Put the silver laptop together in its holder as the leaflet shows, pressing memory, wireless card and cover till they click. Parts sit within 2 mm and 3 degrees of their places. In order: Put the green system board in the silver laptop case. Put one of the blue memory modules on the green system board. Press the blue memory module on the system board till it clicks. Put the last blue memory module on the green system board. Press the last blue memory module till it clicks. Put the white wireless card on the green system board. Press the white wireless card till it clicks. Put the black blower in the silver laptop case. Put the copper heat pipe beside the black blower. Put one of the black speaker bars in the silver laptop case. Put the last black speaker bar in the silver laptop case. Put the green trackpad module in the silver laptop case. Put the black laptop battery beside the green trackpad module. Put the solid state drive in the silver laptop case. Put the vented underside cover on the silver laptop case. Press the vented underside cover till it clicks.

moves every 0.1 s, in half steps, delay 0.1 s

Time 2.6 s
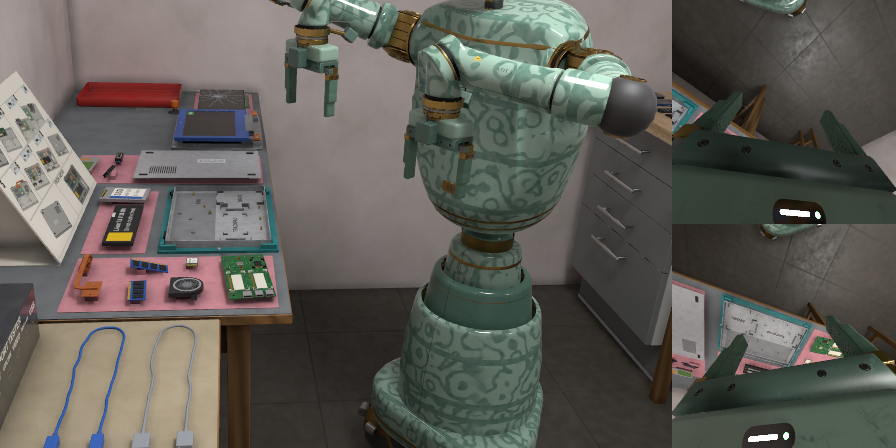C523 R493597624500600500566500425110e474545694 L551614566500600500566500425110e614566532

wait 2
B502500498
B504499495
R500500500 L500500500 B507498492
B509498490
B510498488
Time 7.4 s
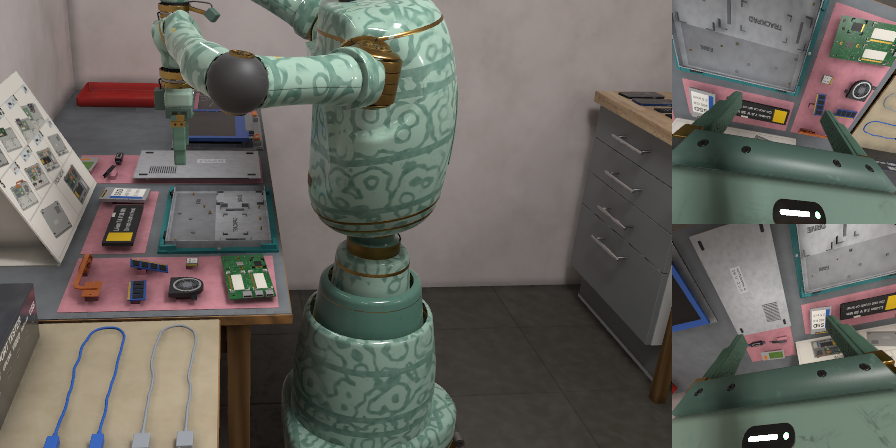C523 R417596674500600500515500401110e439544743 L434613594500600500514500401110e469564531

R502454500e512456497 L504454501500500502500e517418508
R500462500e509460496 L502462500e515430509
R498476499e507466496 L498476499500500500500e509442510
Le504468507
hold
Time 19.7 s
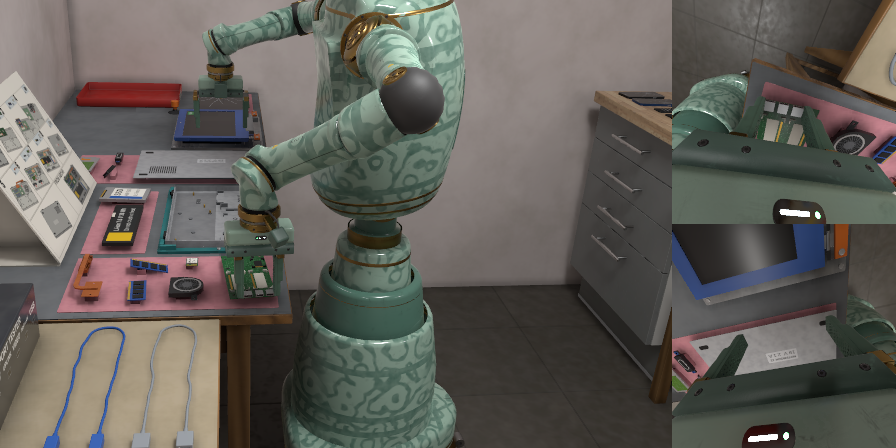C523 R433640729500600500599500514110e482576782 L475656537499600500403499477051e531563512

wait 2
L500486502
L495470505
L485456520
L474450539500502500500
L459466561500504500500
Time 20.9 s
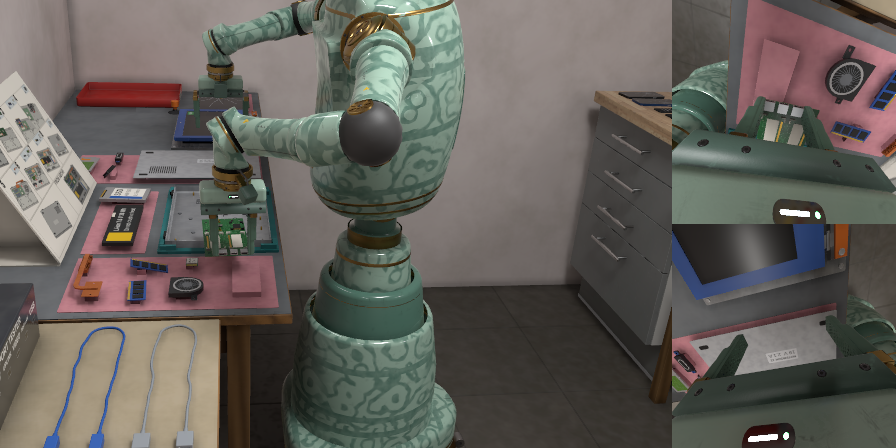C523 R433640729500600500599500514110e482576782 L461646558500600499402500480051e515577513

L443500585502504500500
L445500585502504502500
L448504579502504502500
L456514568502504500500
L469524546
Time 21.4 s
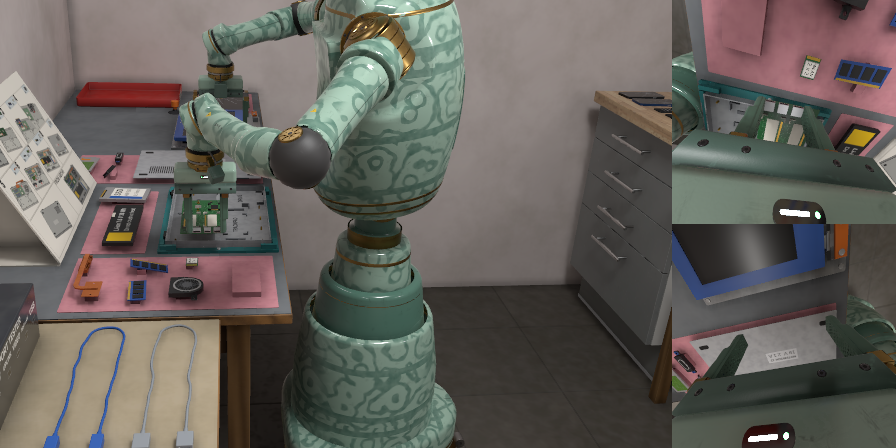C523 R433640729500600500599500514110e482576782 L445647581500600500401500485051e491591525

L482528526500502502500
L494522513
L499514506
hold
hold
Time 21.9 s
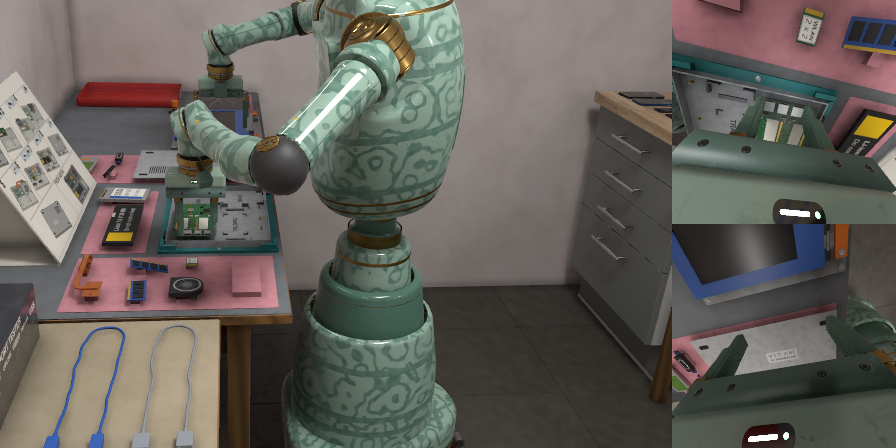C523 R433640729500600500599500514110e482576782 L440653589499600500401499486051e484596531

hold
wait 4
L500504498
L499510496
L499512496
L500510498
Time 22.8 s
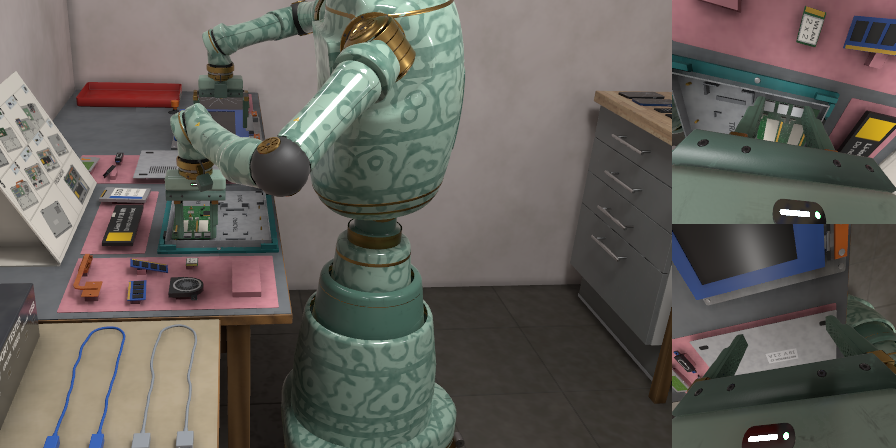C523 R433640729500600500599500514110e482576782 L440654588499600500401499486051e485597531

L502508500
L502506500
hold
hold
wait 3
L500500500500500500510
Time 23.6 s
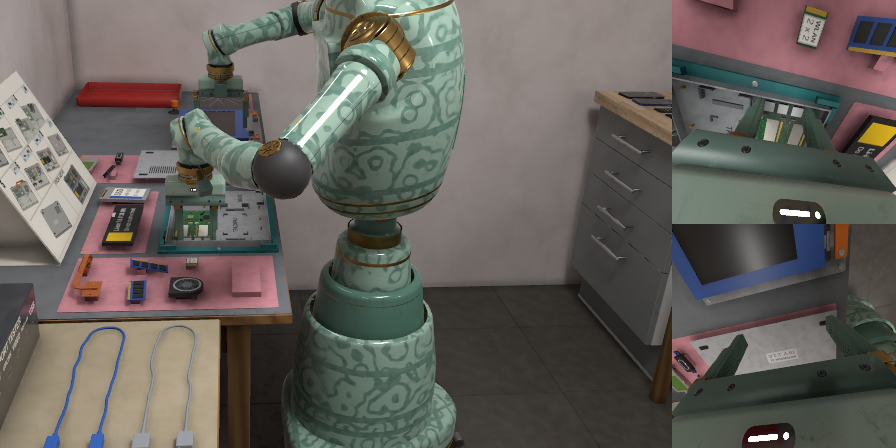C523 R433640729500600500599500514110e482576782 L440656588499600500401499486051e486598532

L500500500500500500505
hold
hold
L500492500
L500480498
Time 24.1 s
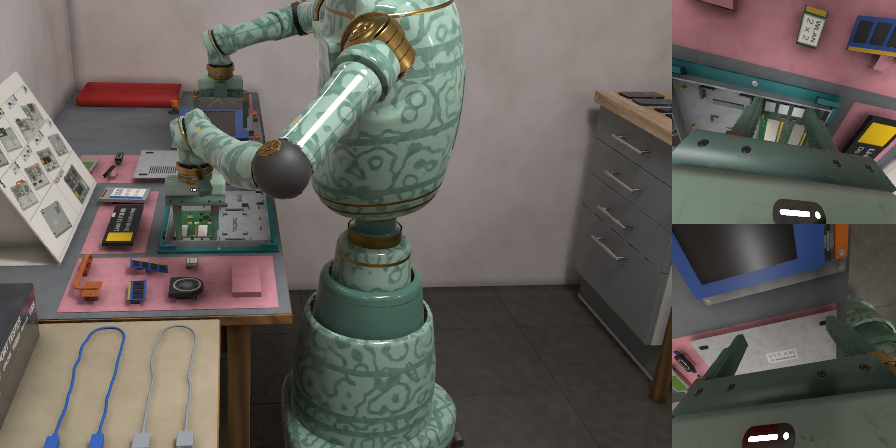C523 R433640729500600500599500514110e482576782 L440656588499600500401499486056e485598532

L494464485
L487450462
L480456439500498500488
L473478417500496500500
L469494405500494500500
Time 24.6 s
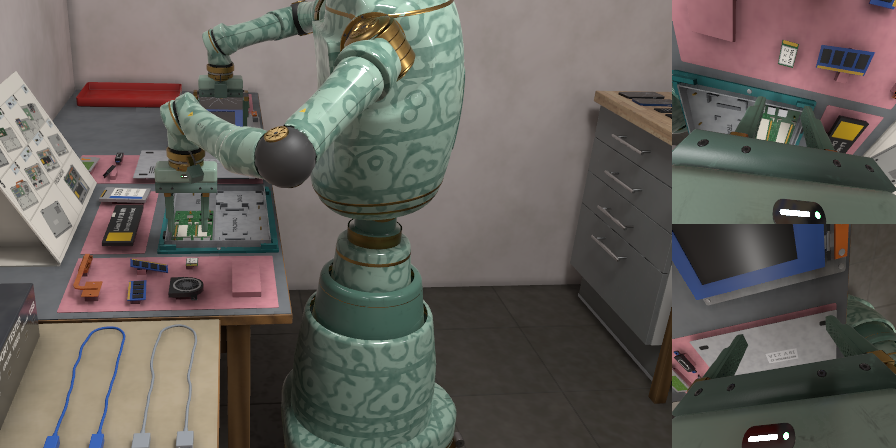C523 R433640729500600500599500514110e482576782 L437647578499600500401499485044e487591527

L470500401
L470502401498496500500
L468500398498496500500
L469502403498496500500
L471506409498496500500
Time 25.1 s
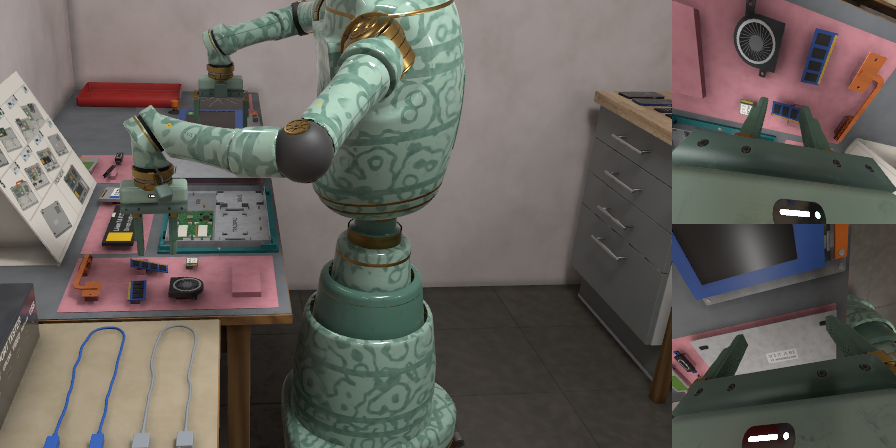C523 R433640729500600500599500514110e482576782 L427647548500600500402500481044e494586521

L478514428498496502500
L484524453
L492526475
L495518489500500500500
L501510496
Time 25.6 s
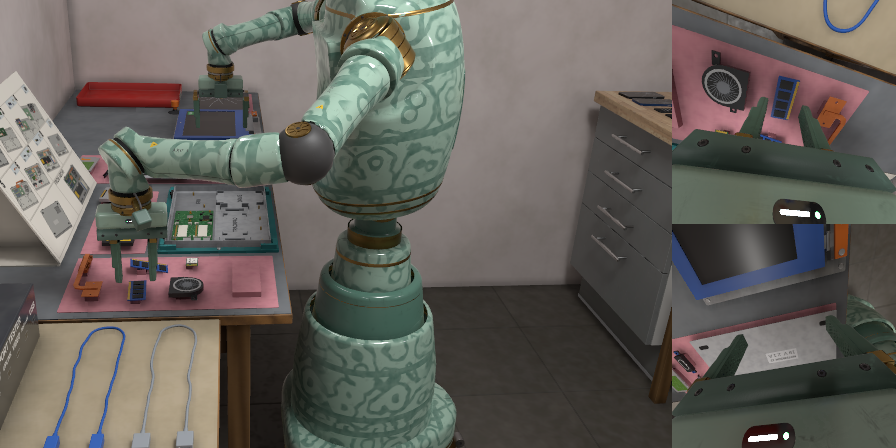C523 R433640729500600500599500514110e482576782 L424651537500600499402500479044e494588522

hold
hold
L500498502
hold
hold
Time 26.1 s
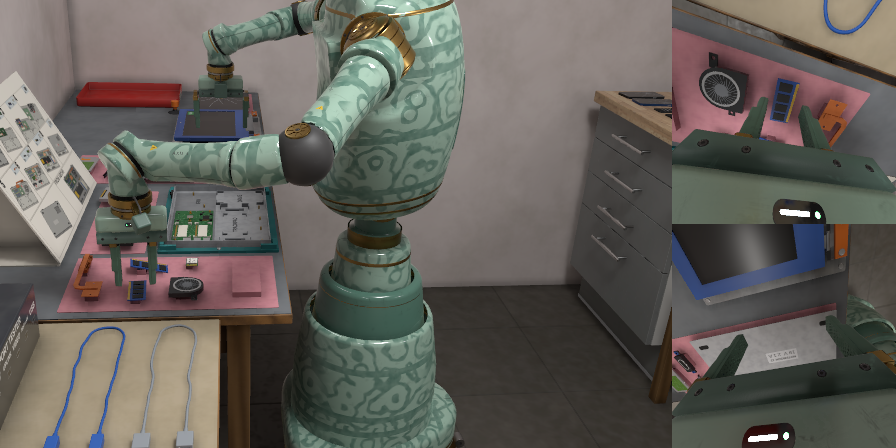C523 R433640729500600500599500514110e482576782 L424652536500600499402500479044e494588522

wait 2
L502506500500500500494
L502514500
L502518502
L502514500
L502508500
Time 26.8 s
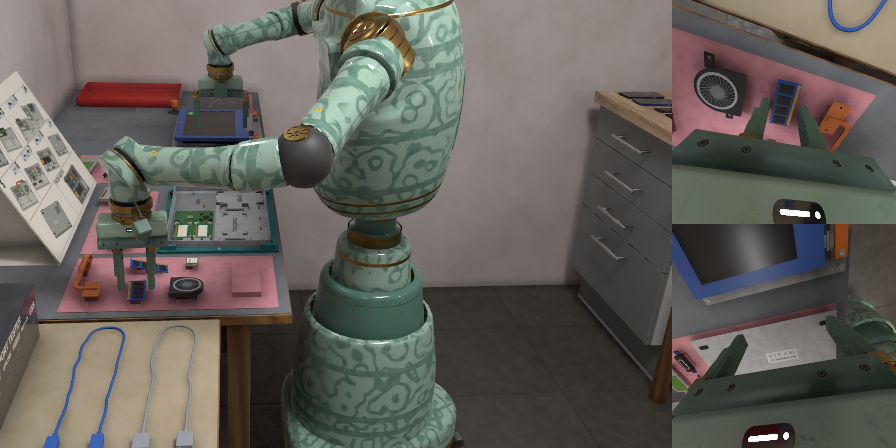C523 R433640729500600500599500514110e482576782 L424655537500600500402500479038e494589523

hold
hold
L500500500502500500489
hold
hold
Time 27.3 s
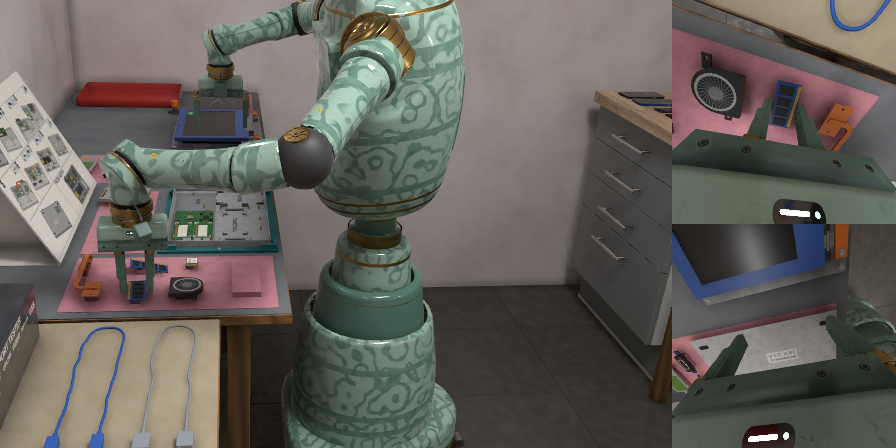C523 R433640729500600500599500514110e482576782 L424656537500600500402500479029e494590523

hold
hold
L502498498500500500497
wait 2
L500500500
L500498500
L500486502
L501470508
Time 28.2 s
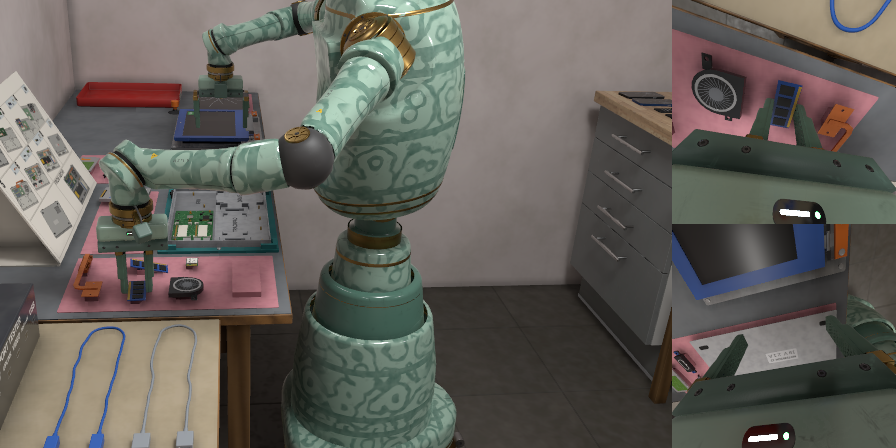C523 R433640729500600500599500514110e482576782 L424656537500600500402500479029e494590523

L504456527
L505452549
L508468574500502500500
L511488591500504500500
L514498601500504500500
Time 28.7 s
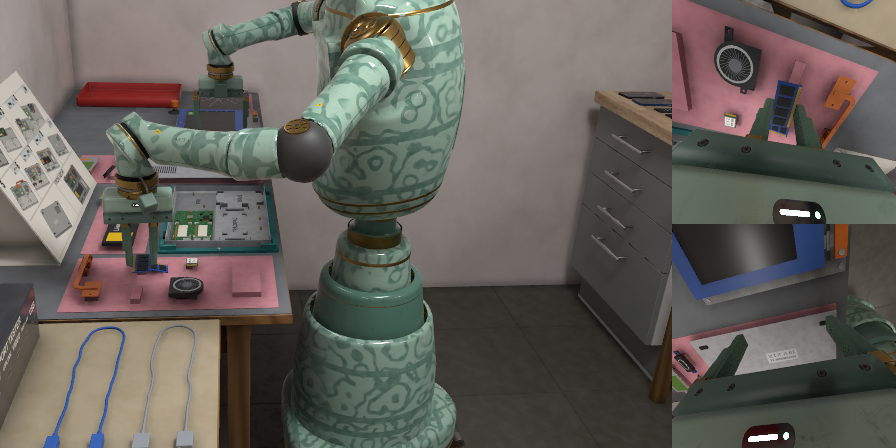C523 R433640729500600500599500514110e482576782 L425646547499600500402499480029e493587522

L514498603500504500500
L514498603500504498500
L512498603502504498500
L512500601502504500500
L514500601500504500500
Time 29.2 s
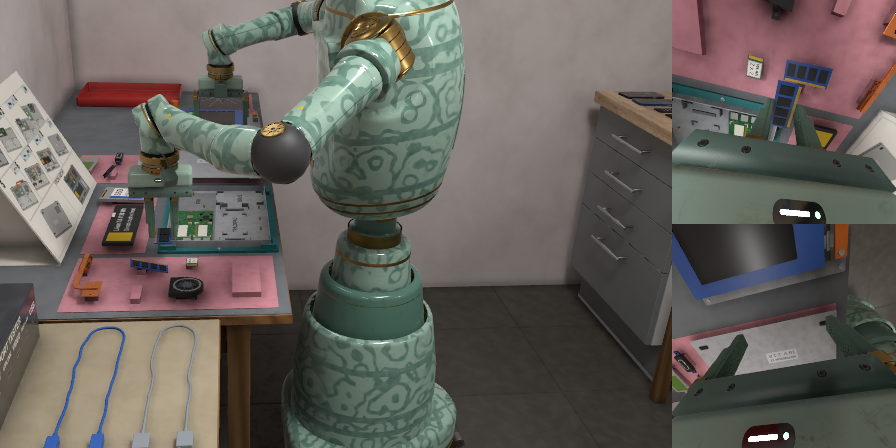C523 R433640729500600500599500514110e482576782 L428646577500600500401500484029e482591531

L513504595
L512512585500502500500
L508524558502502500500
L505530533502502500500
L504524515
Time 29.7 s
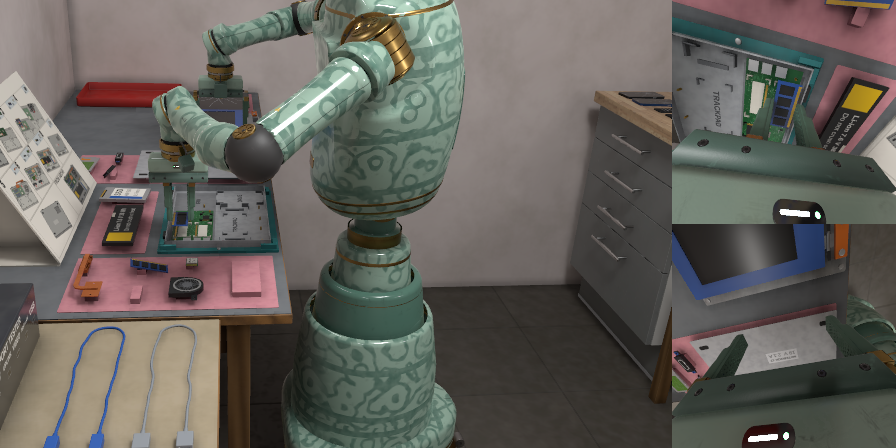C523 R433640729500600500599500514110e482576782 L431649597500600499401500486029e474595539

L501514506
hold
hold
L502500498
hold
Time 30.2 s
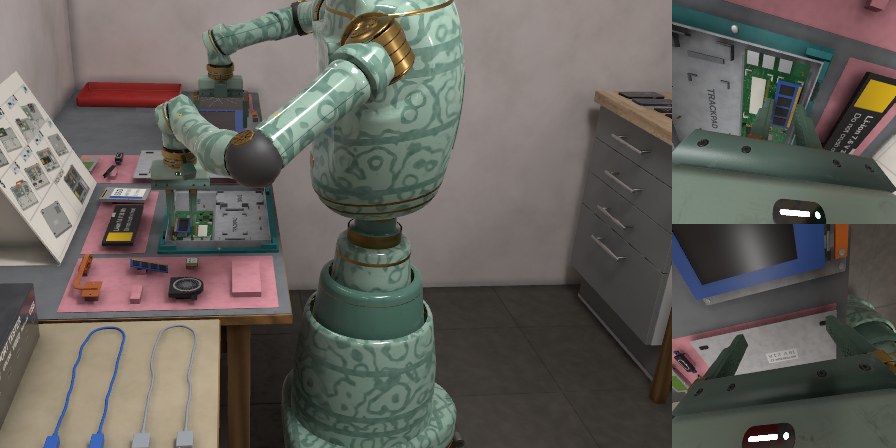C523 R433640729500600500599500514110e482576782 L431653599500600500401500486029e474597541

hold
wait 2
L498504500
L498510502
L500512502e503512508
L500510502e503512507
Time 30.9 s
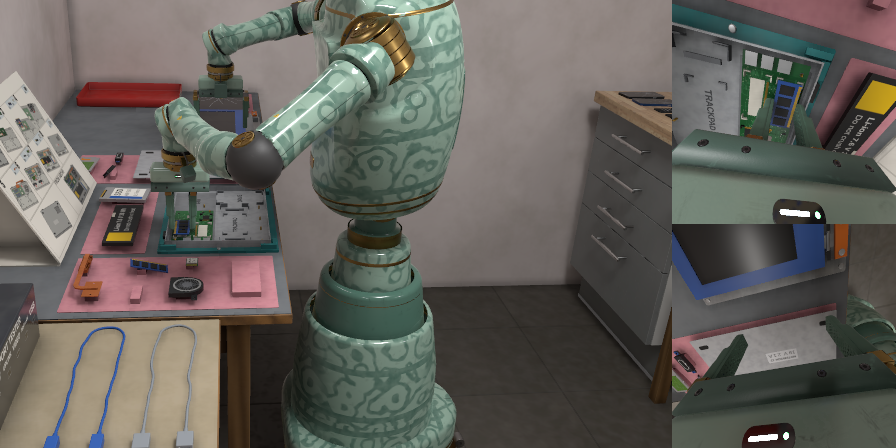C523 R433640729500600500599500514110e482576782 L431655600500600500401500486029e474598542

L500504500e501506504
L502500500498500500500
hold
L500500500
hold
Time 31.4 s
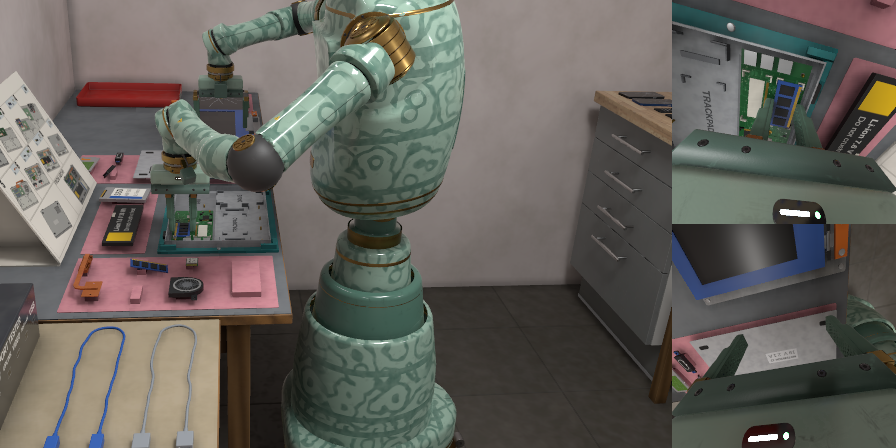C523 R433640729500600500599500514110e482576782 L431656600500600499401500486029e474599543

hold
L500500500500500500504
hold
L502498500
L502492500
L500488498500500502500
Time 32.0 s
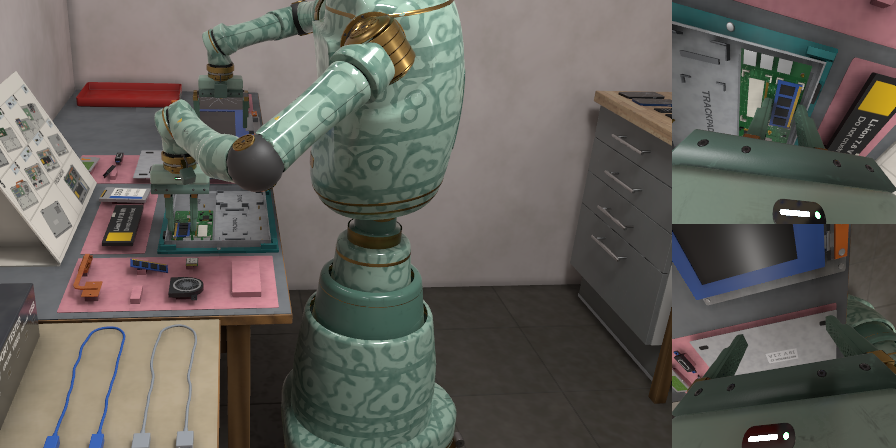C523 R433640729500600500599500514110e482576782 L431656600500600499401500486033e474599543

L500490498
hold
hold
L500500500500500500473
hold
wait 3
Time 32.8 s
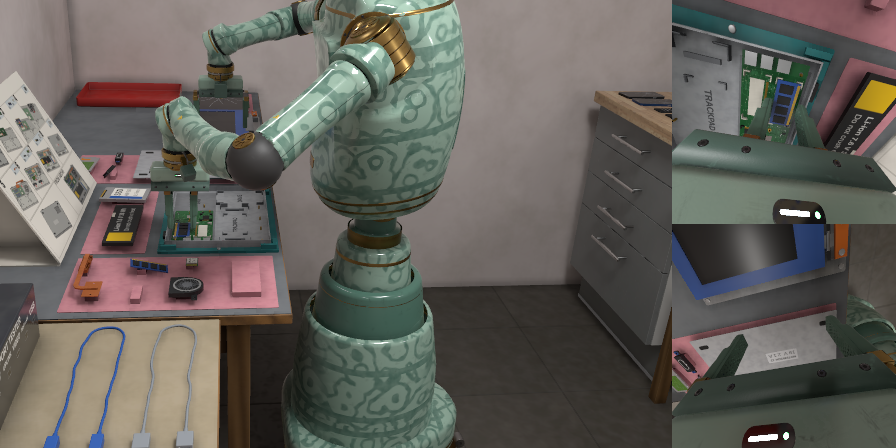C523 R433640729500600500599500514110e482576782 L431654599499600499401499486033e474598542

hold
hold
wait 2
L500504500
L500510498
L502514498
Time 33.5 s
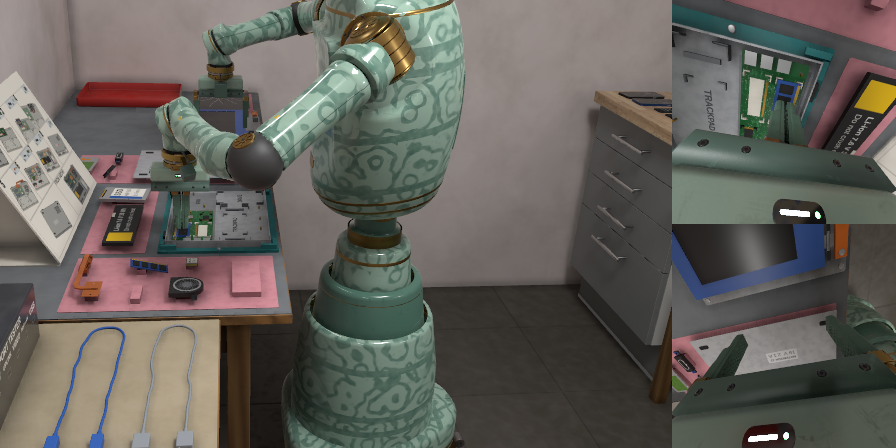C523 R433640729500600500599500514110e482576782 L431654599499600499401499486002e474599542

L502516498
L502522498
L502526498
hold
L502526498
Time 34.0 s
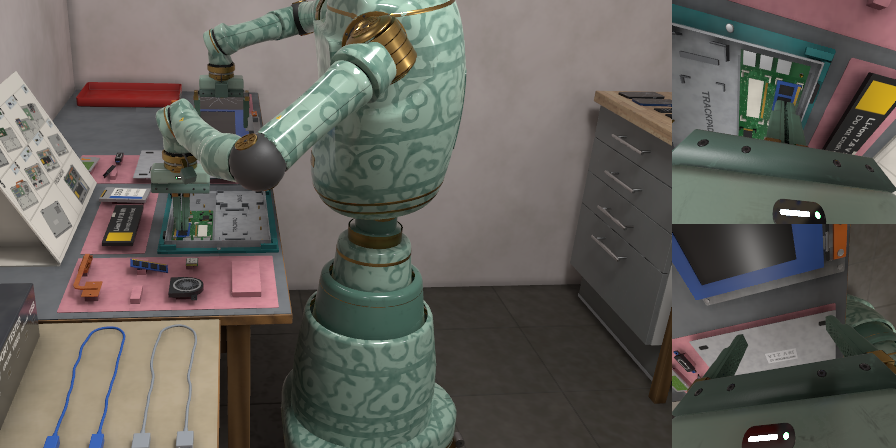C523 R434640729500600500599500514110e482576782 L431655599498600499401498486002e475599542

hold
hold
L500510498
L501492496500502500500
L499464490500510502500
L500440484498518502540
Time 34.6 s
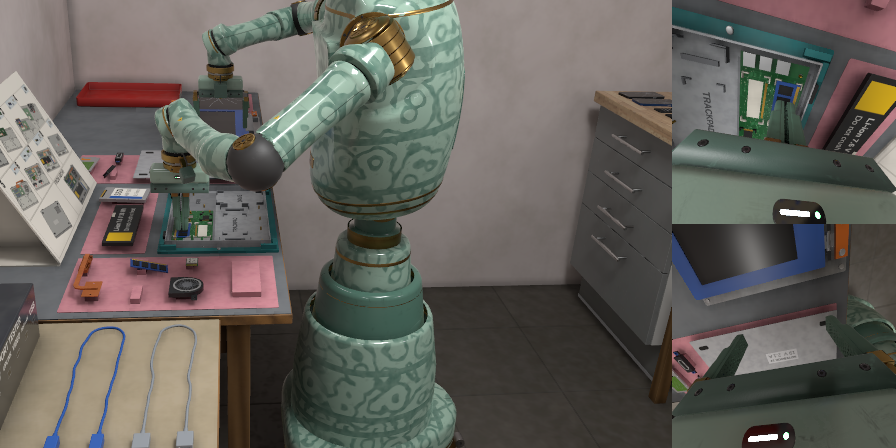C523 R433641729500600500599500514110e482576782 L431654599499600499401499488002e474599542

L499454476495526503540
L498482469493532505524
L497496465493536505500
L497500467493536503500
L499500467493536503500
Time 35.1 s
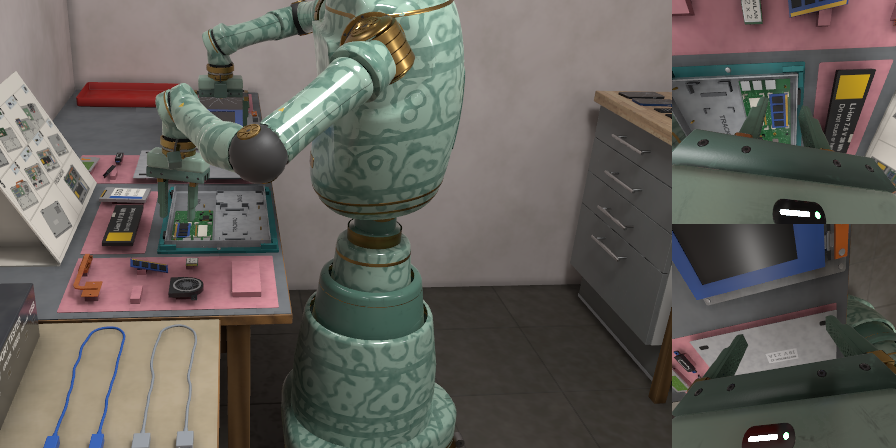C523 R433640729500600500599500514110e482576782 L430646590494600495402495519044e477593536

L499500467493536505500
L499500467495534505500
L499500467495534505500
L499500467493536505500e524506485
L496500469493536503500
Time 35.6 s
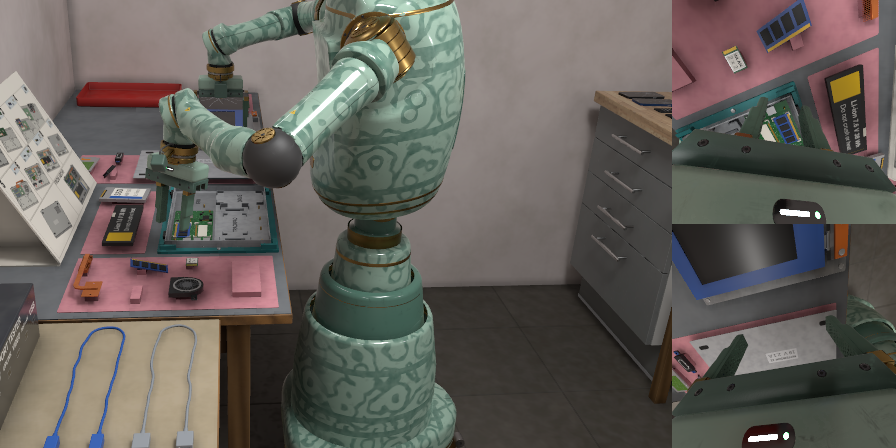C523 R433640729500600500599500514110e482576782 L430646583488599492413493548044e482593532

L497500467493536503500
L497498467493534505500
L498500469493536505500
L498500469493536505500
L498500469495536505500
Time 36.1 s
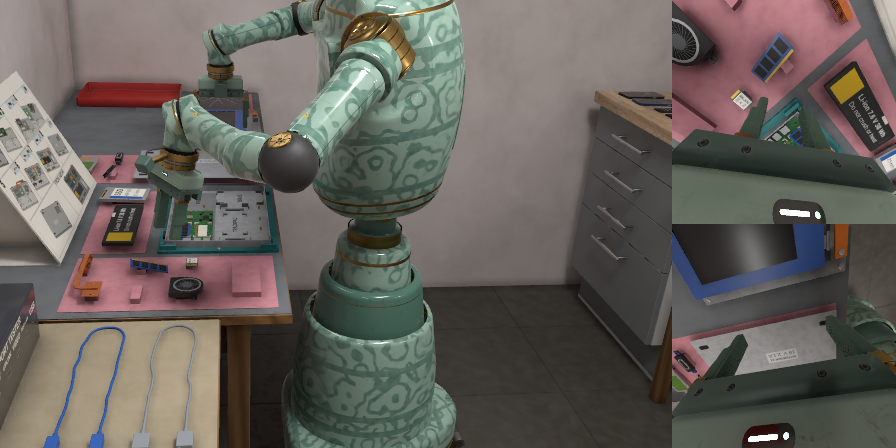C523 R433640729500600500599500514110e482576782 L429646574482598491434494575044e488593527

L499500467495534505500
L499498467493534505500
L498500469493536505500
L498504471495534503500
L498508473495530503500
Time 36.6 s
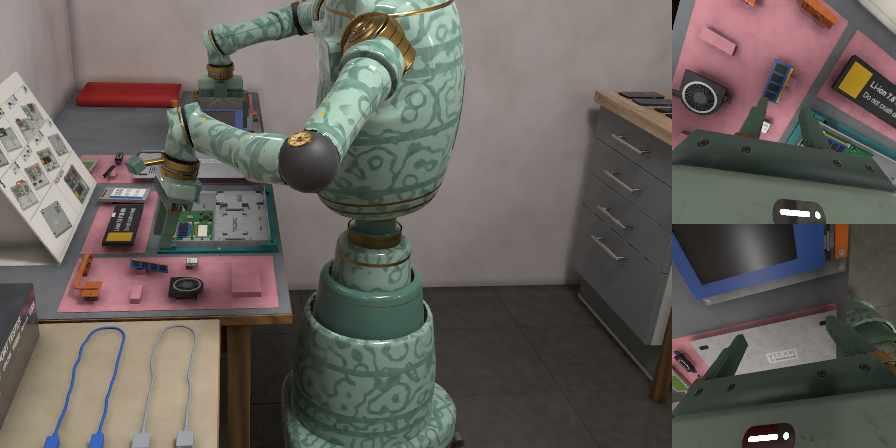C523 R433640729500600500599500514110e482576782 L428647565475596493462497593044e496591523

L499522480495524503500
L500534488497514504500
L501528494500506502500
L500516498500502500500
hold
